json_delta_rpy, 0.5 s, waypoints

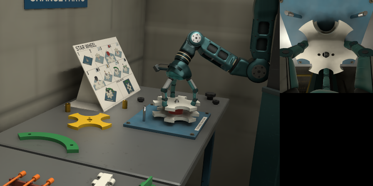R 231 233 88, 0 0 -100, 11 -99 0, 108, tips 0 -63 153, 53 31 152, -55 32 153. Base. Camera -835 1118 485, 80 -54 -26, -54 -84 5

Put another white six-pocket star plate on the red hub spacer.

{"arm": {"position": {"x": -0.1, "y": -0.6, "z": -9.9}, "grip": 0.63, "thumb": {"thumb_x": 0.0, "thumb_y": 37.0, "thumb_z": -5.0}, "index": {"index_x": -50.0, "index_y": -27.0, "index_z": -16.0}, "middle": {"middle_x": 51.0, "middle_y": -23.0, "middle_z": -13.0}}, "base": {"forward": 0.3, "left": 0.0, "turn_left": 0.0}}
